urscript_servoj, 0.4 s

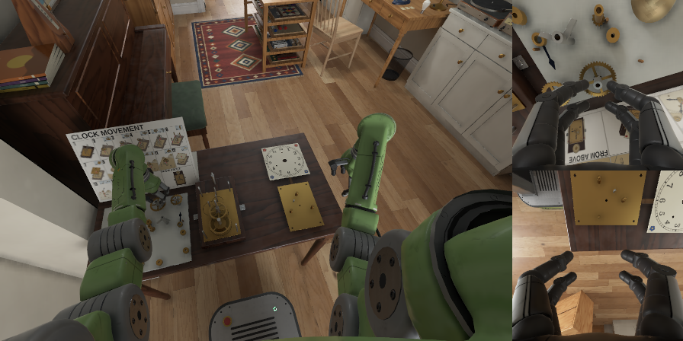R joints 30 -14 63 65 64 -152 34, 432 -398 208, 0 0 -100, 100 0 0, 69, tips 18 -43 147, 18 42 147, -18 42 147, -18 -42 146. L joints 9 22 31 33 32 -103 -87, 594 280 70, 0 0 -100, 34 94 0, 24, tips 18 20 147, 18 -20 146, -18 -20 147, -18 20 146. Torso joints 807. Base. Camera 104 -16 862, 55 -12 -82, -21 -98 0
servoj([0.5211, -0.2432, 1.1014, 1.1397, 1.1138, -2.6582, 0.5909]) # right
rq_move(115) # right
set_thumb([0.018, -0.043, 0.147]) # right
set_index([0.018, 0.042, 0.147]) # right
set_middle([-0.018, 0.042, 0.147]) # right
set_ring([-0.018, -0.042, 0.146]) # right
servoj([0.1592, 0.3766, 0.5445, 0.5690, 0.5609, -1.7985, -1.5124]) # left
rq_move(206) # left
set_thumb([0.018, 0.020, 0.147]) # left
set_index([0.018, -0.020, 0.146]) # left
set_middle([-0.018, -0.020, 0.147]) # left
set_ring([-0.018, 0.020, 0.146]) # left
set_torso([0.807])
set_base([0.000, 0.000, 0.0000])

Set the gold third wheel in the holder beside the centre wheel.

rq_move(114) # right
set_thumb([0.018, -0.043, 0.146]) # right
set_index([0.018, 0.043, 0.147]) # right
set_middle([-0.018, 0.043, 0.147]) # right
set_ring([-0.018, -0.043, 0.146]) # right
servoj([0.1595, 0.3821, 0.5308, 0.5663, 0.5519, -1.7794, -1.5210]) # left
set_thumb([0.018, 0.021, 0.147]) # left
set_base([0.000, 0.000, -0.0002])
